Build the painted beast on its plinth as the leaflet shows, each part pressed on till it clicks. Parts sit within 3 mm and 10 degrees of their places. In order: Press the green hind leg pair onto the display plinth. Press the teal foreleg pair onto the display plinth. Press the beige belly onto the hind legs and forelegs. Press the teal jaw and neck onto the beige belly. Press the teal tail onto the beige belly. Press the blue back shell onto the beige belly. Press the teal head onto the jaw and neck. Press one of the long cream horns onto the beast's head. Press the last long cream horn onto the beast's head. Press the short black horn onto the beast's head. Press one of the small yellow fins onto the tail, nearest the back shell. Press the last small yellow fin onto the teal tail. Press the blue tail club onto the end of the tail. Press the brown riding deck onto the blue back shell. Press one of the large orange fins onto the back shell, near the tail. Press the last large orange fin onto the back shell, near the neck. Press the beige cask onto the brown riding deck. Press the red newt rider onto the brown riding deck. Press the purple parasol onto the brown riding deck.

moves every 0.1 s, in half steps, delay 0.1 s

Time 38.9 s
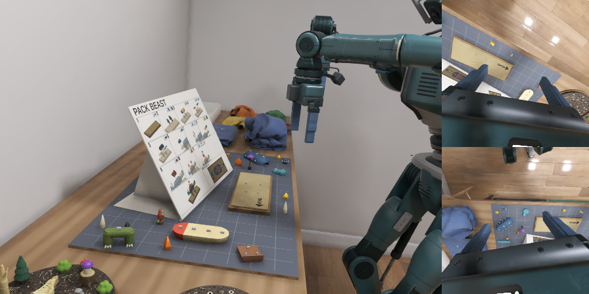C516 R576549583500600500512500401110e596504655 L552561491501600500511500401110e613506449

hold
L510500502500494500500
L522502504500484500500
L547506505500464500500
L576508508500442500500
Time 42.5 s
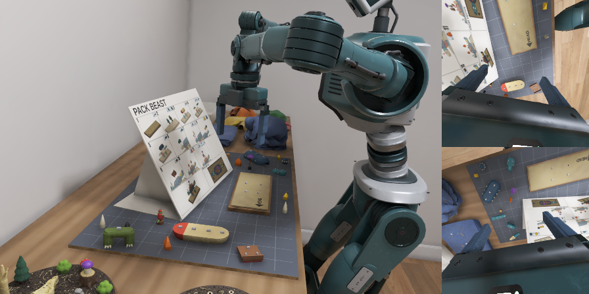C516 R519549579500600500486500401110e557504643 L513566490500600500580500440110e535504419

hold
hold
hold
hold
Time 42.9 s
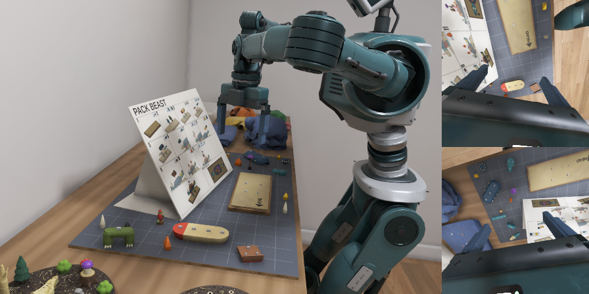C516 R520549579500600500486500401110e558504643 L514566490500600500580500440110e536504419

hold
R500504500 L500504500
R500514500e500514500 L500514500e500514500
R500524500e500526500 L500524500e500526500
R500524500e500526500 L500524500e500526500
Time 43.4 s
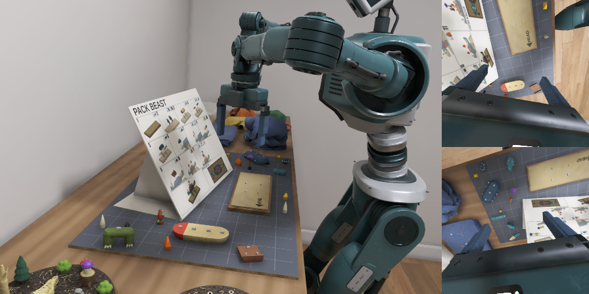C516 R520550579500600500486499401110e557505643 L514567490500600500580500440110e535506419

R500512500 L500512500
hold
R500500500 L500500500
hold
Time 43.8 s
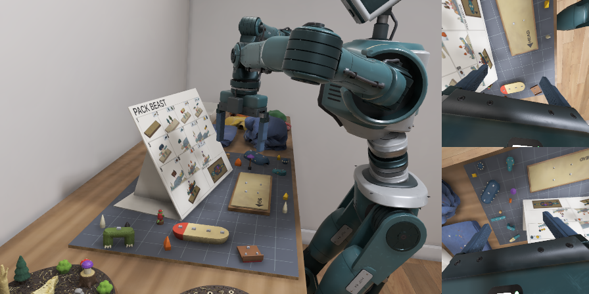C516 R520553579500600500486500401110e557508643 L514570490500600500580500440110e535509419

hold
R494508510500510500500 L492504493500490500500
R485518524500524500460 L480510483500478500460
R473532543500546500460 L462518470500460500460
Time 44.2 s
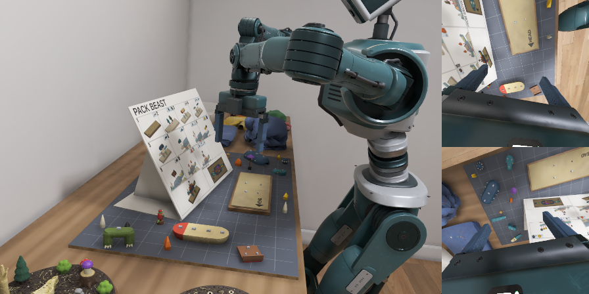C516 R519554580500600500481500402110e558509643 L513571489500600500583500445110e536509418

R462546561500566500460 L447526458500442500460
R452556572498578501460 L435532448500428500460
R448562581498584501460 L425534442500420500460
R447564584500588500460 L423536439500416500460e505512493
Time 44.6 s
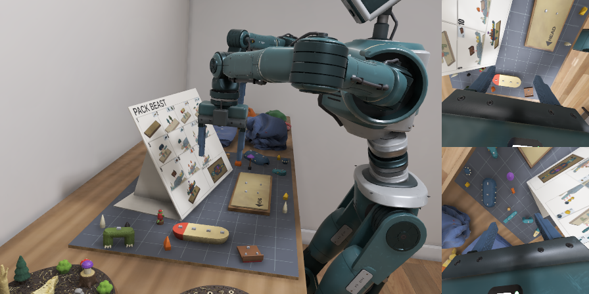C516 R510565594500600499434499424074e562514648 L500577479500600500599500488077e538513415

R446562582500588500460e508520507 L423536439500416500461e498506501
R447562580500588500500e505518504 L423534439501416502500
R447562571501588502500e495520498 L426534440501418502500
R449562540501590502500 L424534440499416503500
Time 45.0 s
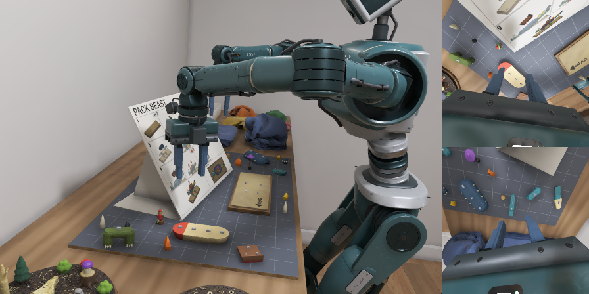C516 R498579612500600499402500482038e564519650 L484585466501600501586499551041e538515415

R452562503500588500500 L424534440498416501500
R456564460500586500500 L424536440500418500500
R460560433501584502500 L422534441501418502500
R468548431501570502500 L425534442499418503500
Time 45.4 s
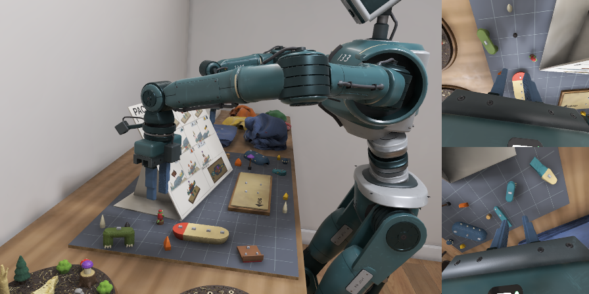C516 R488594610500600500412500547029e556525644 L467592453500600501539499592034e533519419

R477538447500552500500 L429530447499424503500
R487528471500530500500 L445524459499440503500
R495524487500512500500 L460520471499456503500
R498512496499504503500 L476518485501474502500
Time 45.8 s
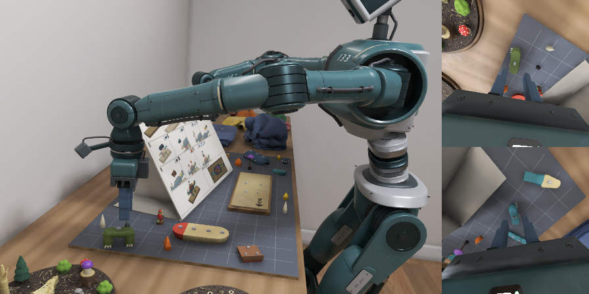C516 R484602600500600500432500574029e548529636 L453599442500600500487500599034e526524428

R499504498 L490518494500490500500
R500502500500500500500 L497512499
L499506503
hold
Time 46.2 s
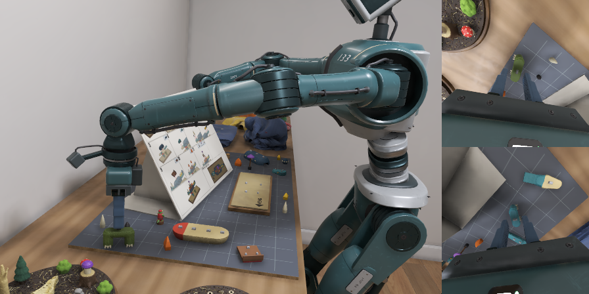C516 R484603600499600500433499574029e548530636 L451602440499600500479500598034e523528431

hold
hold
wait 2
L499506503
L497516504
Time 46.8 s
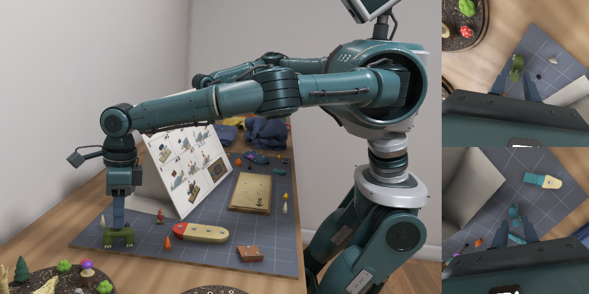C516 R484603600499600500433499574029e548530636 L451602440499600500479500598034e523528431

L497528504
L498534501
L500530500
L501524502
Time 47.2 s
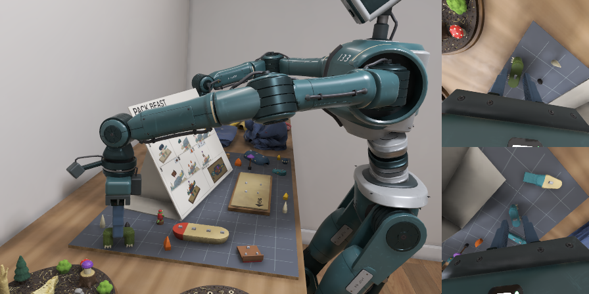C516 R484603600499600500433499574029e548530636 L451608441500600500480500598034e522531433

L501514502
hold
hold
L499500498500500500467
